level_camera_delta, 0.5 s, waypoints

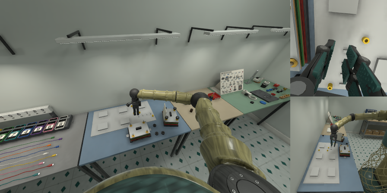R -86 722 633, 0 100 -1, -9 1 100, 26. Base. Camera 830, 0 64 77, 100 0 0

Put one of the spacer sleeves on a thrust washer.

R464550567502476500500 B500500500
